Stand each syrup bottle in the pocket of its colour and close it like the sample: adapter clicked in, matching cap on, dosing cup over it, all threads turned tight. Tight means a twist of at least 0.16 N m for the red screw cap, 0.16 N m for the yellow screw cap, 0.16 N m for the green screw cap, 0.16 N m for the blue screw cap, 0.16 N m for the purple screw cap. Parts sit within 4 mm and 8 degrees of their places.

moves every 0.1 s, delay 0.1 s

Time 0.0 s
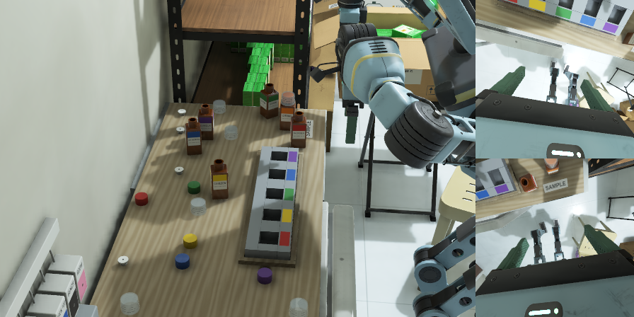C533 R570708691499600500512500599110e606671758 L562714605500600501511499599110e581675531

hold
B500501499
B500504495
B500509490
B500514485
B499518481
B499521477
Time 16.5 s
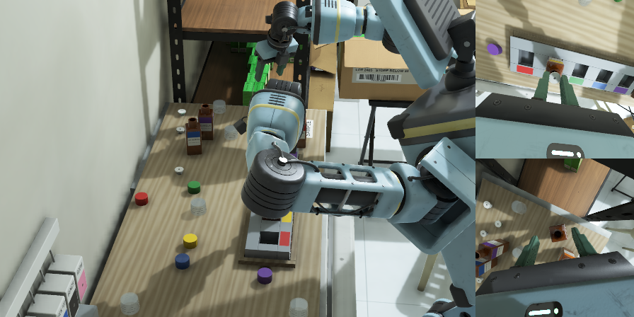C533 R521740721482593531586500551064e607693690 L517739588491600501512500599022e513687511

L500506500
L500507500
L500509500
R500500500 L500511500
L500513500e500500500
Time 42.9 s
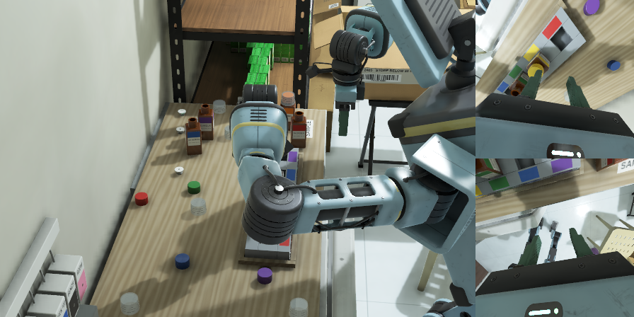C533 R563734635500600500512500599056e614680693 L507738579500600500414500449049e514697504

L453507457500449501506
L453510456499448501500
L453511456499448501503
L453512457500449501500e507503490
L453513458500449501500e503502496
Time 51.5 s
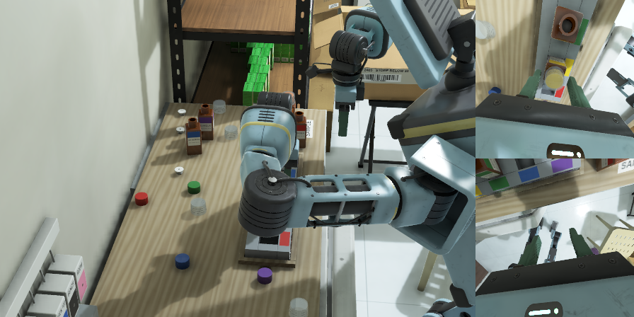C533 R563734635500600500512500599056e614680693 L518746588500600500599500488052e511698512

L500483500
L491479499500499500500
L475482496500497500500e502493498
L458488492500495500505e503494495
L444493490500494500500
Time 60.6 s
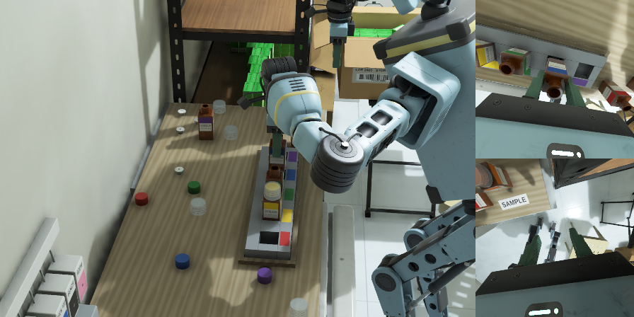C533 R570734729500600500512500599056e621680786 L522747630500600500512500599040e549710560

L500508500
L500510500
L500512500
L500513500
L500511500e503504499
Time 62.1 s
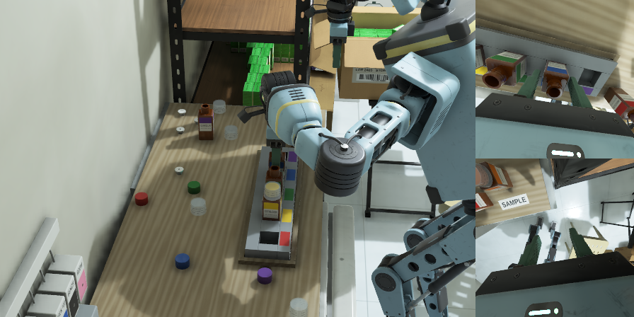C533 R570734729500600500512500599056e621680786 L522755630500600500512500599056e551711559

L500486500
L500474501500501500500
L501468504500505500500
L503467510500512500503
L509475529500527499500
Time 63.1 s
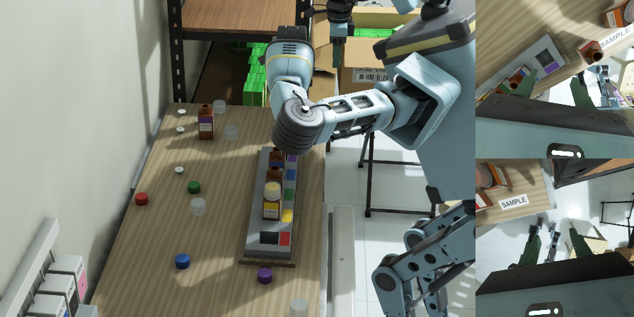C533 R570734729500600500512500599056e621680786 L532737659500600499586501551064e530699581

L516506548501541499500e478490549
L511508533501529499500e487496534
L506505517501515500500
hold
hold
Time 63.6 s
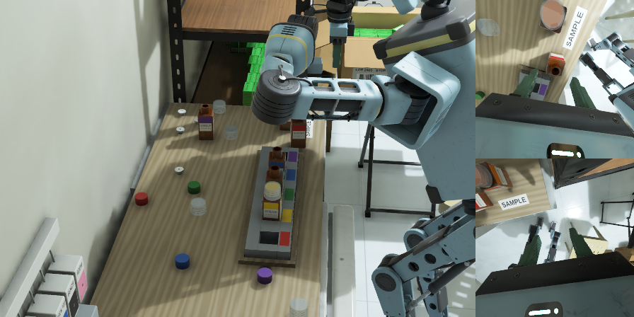C533 R570734729500600500512500599056e621680786 L540740679500600500600500497064e519694604

hold
L499500500500500500500
hold
L500506500
L501516500500499500500
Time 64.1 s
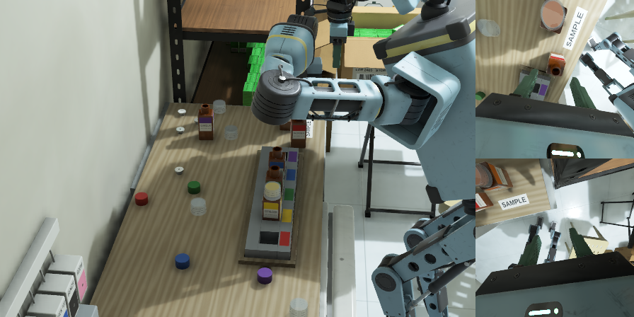C533 R570734729500600500512500599056e621680786 L540740678500600500600500497064e519694604

L501523501500498500500
L501525501
L501525500500500500495
L501525499
L500520500500500500493
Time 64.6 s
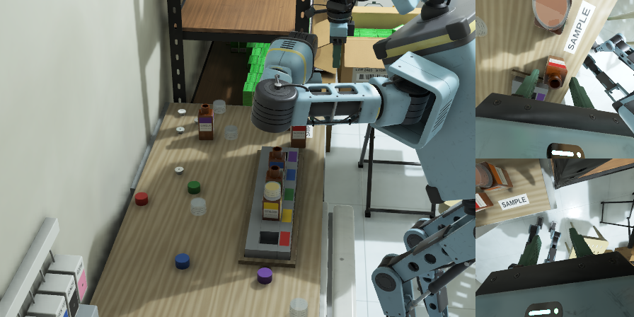C533 R570734729500600500512500599056e621680786 L540753679500600500600500499059e519700604

L500512500
L500505500
hold
hold
L500500500500500500483
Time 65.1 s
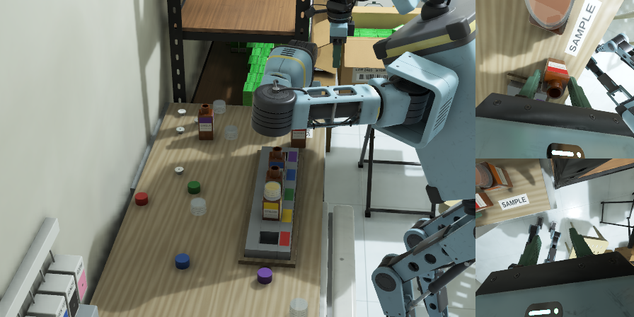C533 R570734729500600500512500599056e621680786 L540758679500600500600500499053e518703604

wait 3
L500500500500500500494
hold
hold
L500487499500496500500e501490498
L499472497500491500500
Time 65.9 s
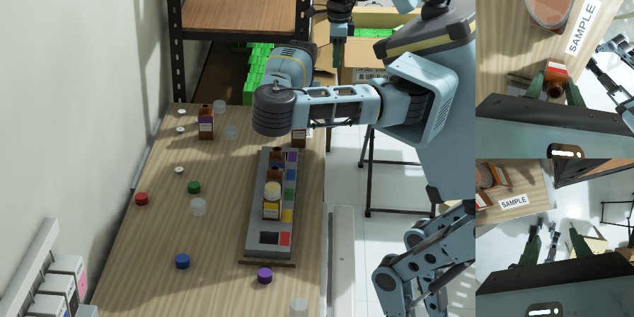C533 R570734729500600500512500599056e621680786 L540757679500600500600500500040e518703604

L499458488500484500500
L498449476500478500500
L497449465500476500500
L497455456500476500500
L496463450499475500500
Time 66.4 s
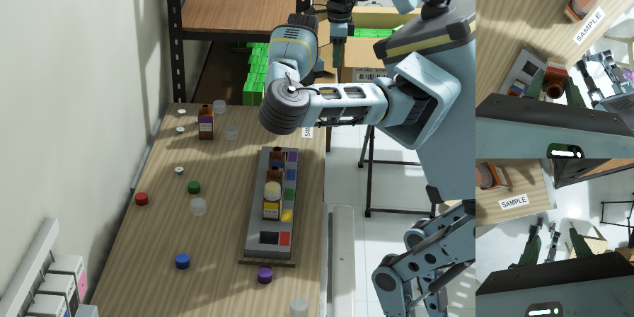C533 R570734729500600500512500599056e621680786 L539732666500600501594500535040e523695594

L496469448499476500500
L497479456499481500500
L498488468499486500500
L499495483
L499499495500498500500
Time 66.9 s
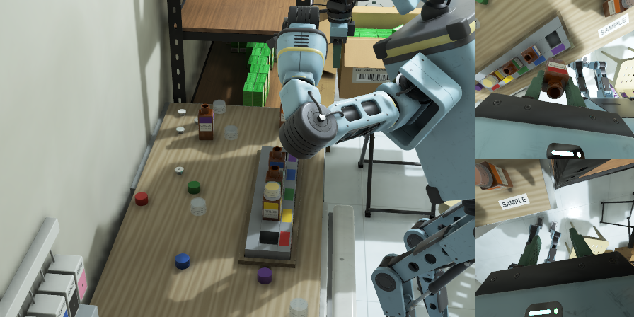C533 R570734728500600500512500599056e621680786 L537720643500600500575500566040e536698573

hold
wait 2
B499500501
B498499501
hold
hold
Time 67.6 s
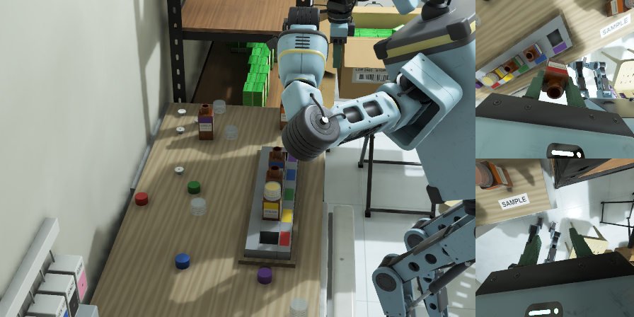C533 R570734728500600500512500599056e621680786 L537720643500600500575500566040e536699573

hold
hold
hold
hold
hold
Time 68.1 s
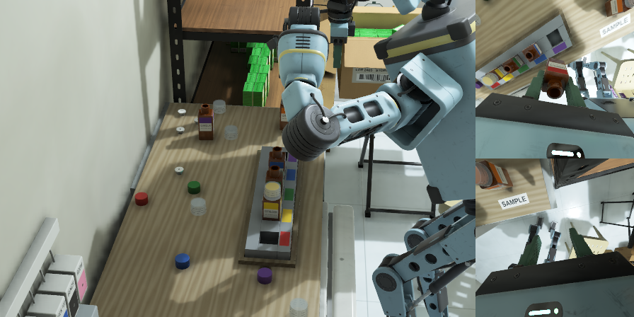C533 R570734728500600500512500599056e622680786 L537720643500600500575500566040e537699573

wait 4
L486502500500497500500
L470506500500495500500
L454510495500492500500
L443514489500489501500
L443518478500488501500
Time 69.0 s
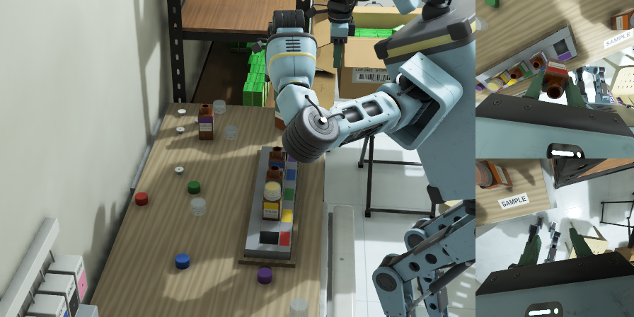C533 R570734728500600500512500599056e622680786 L522723642500600500568499573040e536701573

L447519467500488501500
L456519456500488501500
L465518447500488501500
L474516441500488501500
L483514437499488501500
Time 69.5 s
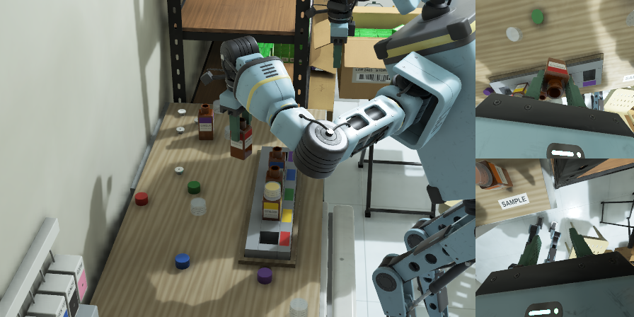C533 R570734728500600500512500599056e622680786 L498733624500600501552499585040e542706566

Re500500500 L492513435499488501500e529513479
L500511434500488500500e531514480
L510510436500488500500e535510479
Re500500500 L520509438500488500500e543501479
L533509446500488500500e554491478
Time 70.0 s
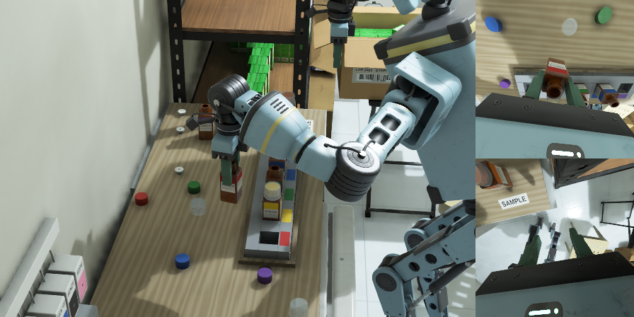C533 R570734728500600500512500599056e622680786 L494740588500600501531499595040e559712554

L543508456499489500500e558483481
L541506472499491500500e553480487
L532506487500493500500e539478494
L517504497
L505501500
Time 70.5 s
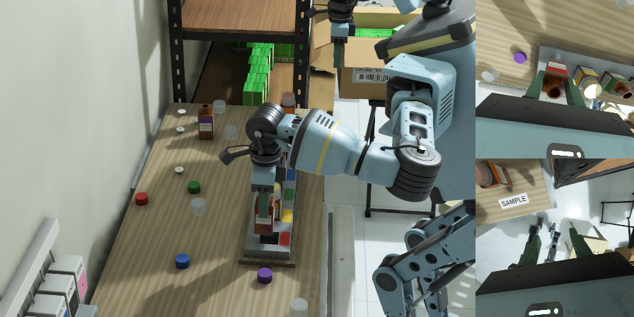C533 R571734728500600500512500599056e622680786 L513744567499600500513500599040e586703545

L500500500
hold
L500500500
L500504500
L499508499
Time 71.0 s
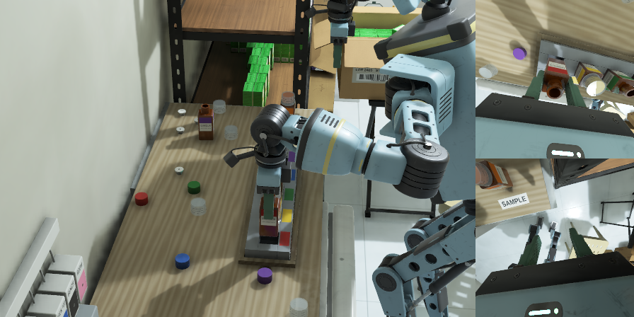C533 R570734728500600500512500599056e622680786 L515745567500600500512500599040e588703545

L499509499
L500508500
L501508500
L501510500
L500512500
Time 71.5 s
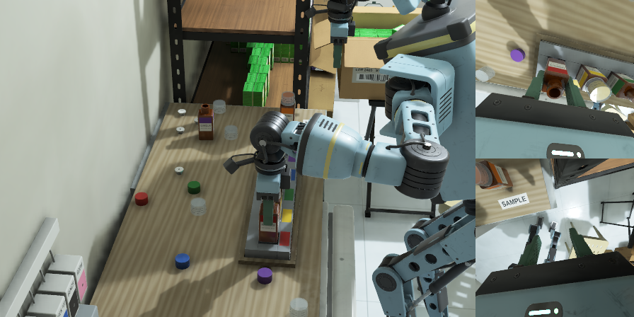C533 R570734728500600500512500599056e622680786 L514749567500600500512500599040e588703545

L500512500
L500510500
L500507500
hold
L500501500
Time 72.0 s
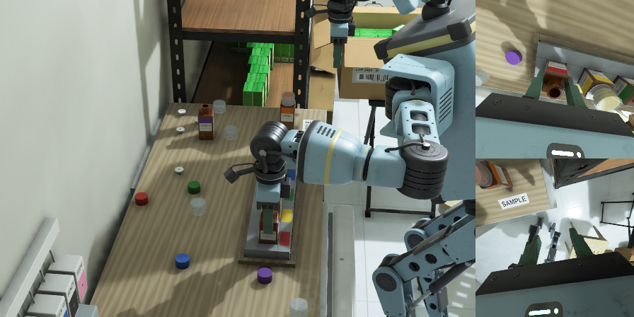C533 R570734728500600500512500599056e622680786 L514755567500600500512500599040e589703545

hold
hold
L500500500500500500516
hold
hold
hold
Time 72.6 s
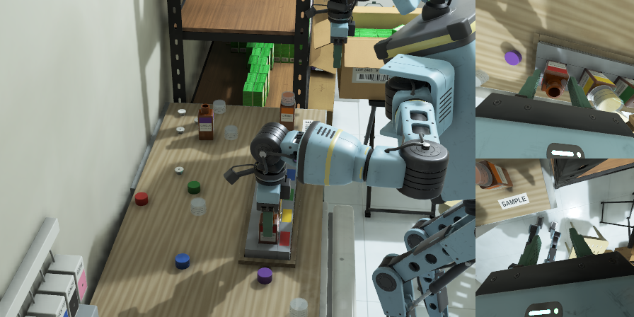C533 R570734728500600500512500599056e622680786 L514755567500600500512500599056e589703545

L500497500
L500485500
L499472501e497500500
L496465505e492497501
L491464512e483485504
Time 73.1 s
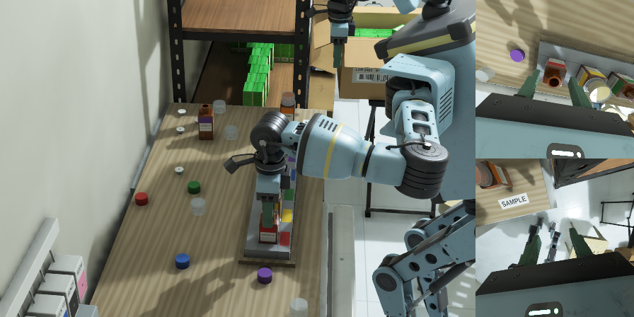C533 R570734728500600500512500599056e622680786 L514745568499600500512500599056e587702545

L478476528
L466490544500500500496
L460502551
L459508552500500500496
L459511552
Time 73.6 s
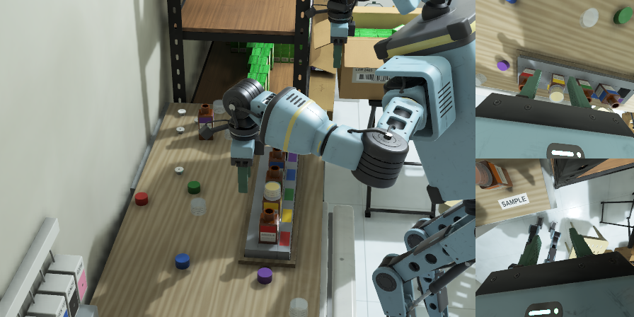C533 R570734728500600500512500599056e622680786 L499739588500600500512500599050e569700550

L460513552
L460515552
L460516552500500501496
L461518551e457518542
L461519550e461514546
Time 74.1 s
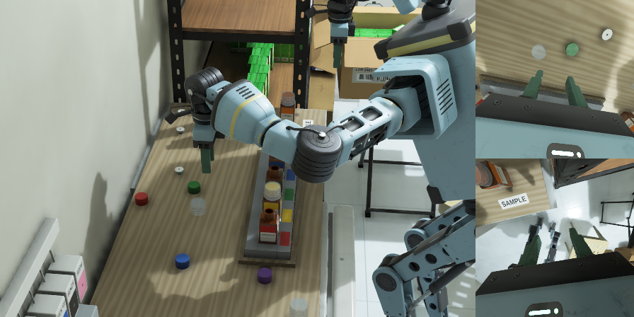C533 R570734728500600500512500599056e622680786 L478747618501600500512499599046e539709569

L461520550
L463522547
L470520537
L479515526
L489508512
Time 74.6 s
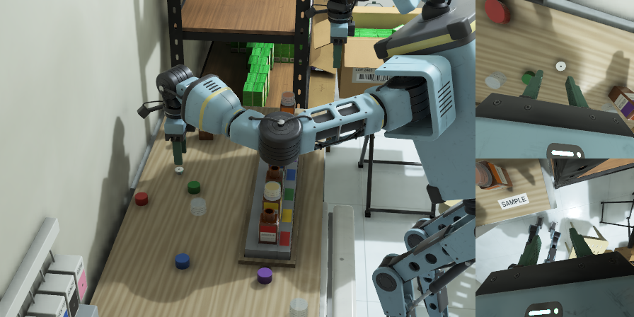C533 R570734729500600500512500599056e622680786 L460758643501600500512500599046e522717596

hold
hold
hold
L501508501
L503517501
